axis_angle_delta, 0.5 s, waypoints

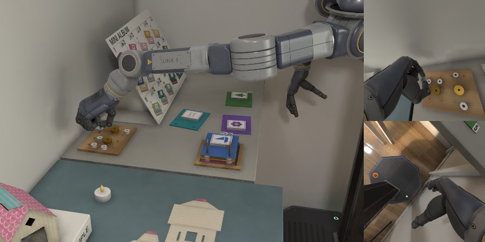R 103 -169 761, -65 4 -76, 76 7 -64, 96, tips 15 -12 123, 21 106 124, 4 106 125, -13 107 122, -28 104 102. L 708 333 862, 8 -17 -98, -92 -40 -1, 4, tips 17 -33 106, 18 -59 108, 7 -44 66, -10 -41 59, -22 -41 53. Base. Camera 273 1249 1401, 19 -87 -46, -98 -21 0

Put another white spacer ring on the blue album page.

right position: 0.0 0.0 0.0; rotation: 0.74 -0.67 0.00 0.1
left position: -12.8 0.0 1.2; rotation: -0.01 0.02 -1.00 21.0; gripper: 0.0; thumb: 0.0 -0.3 -0.2; index: 0.1 0.7 -0.3; middle: 0.0 -0.1 -0.3; ring: 0.0 -0.2 -0.3; little: 0.0 -0.1 -0.1
base: 0.0 0.0 0.0
